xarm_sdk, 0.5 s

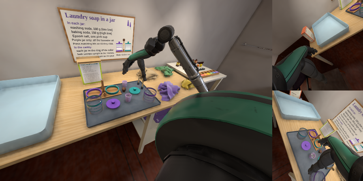R 396 -391 283, 0 0 -100, 97 25 0, 96, tips 15 -12 123, 21 106 124, 4 106 125, -13 107 122, -28 104 102. L 398 388 280, -1 -1 -100, -97 26 0, 96, tips 15 12 123, 21 -106 124, 4 -106 125, -13 -107 122, -28 -104 102. Base. Head -48 32. Camera 116 -65 509, 50 -63 -60, -74 -67 9
right.set_servo_cartesian([396.3, -390.5, 282.6, 179.9, -0.3, 104.7])
right.set_gripper_position(850)
right.move_thumb(15.1, -12.1, 123.1)
right.move_index(21.1, 105.7, 124.2)
right.move_middle(4.0, 106.3, 125.3)
right.move_ring(-12.5, 106.7, 121.6)
right.move_little(-28.1, 104.4, 102.2)
left.set_servo_cartesian([397.8, 388.3, 279.8, 179.8, -0.5, -105.2])
left.set_gripper_position(850)
left.move_thumb(15.0, 12.0, 123.1)
left.move_index(21.1, -105.7, 124.2)
left.move_middle(4.0, -106.2, 125.3)
left.move_ring(-12.5, -106.9, 121.5)
left.move_little(-28.1, -104.4, 102.2)
base.move(0.0, 0.0, 0.0)
head.move(-47.9, 32.0)

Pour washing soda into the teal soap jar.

right.set_servo_cartesian([396.5, -391.3, 282.2, 180.0, -0.3, 104.7])
right.move_thumb(14.9, -12.0, 123.1)
left.set_servo_cartesian([397.9, 387.5, 280.1, 179.8, -0.4, -105.2])
base.move(100.8, -16.2, -14.2)
